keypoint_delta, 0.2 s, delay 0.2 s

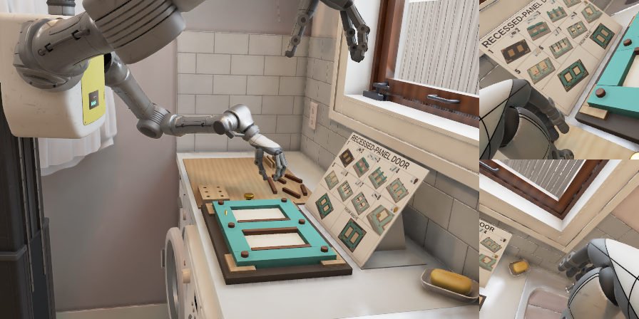R 156 32 841, 0 100 0, 100 0 -5, 104, tips 9 -10 133, 25 112 135, 7 113 135, -11 113 131. L 127 471 1418, 14 99 -6, -92 15 37, 21, tips 16 -32 134, 25 -69 135, 6 -69 135, -11 -69 131. Base. Camera 560, 1 28 96, 100 -5 0

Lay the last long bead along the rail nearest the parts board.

R500500500 L518500570483499500489505523t500500500i500499500m500500500 B500500500
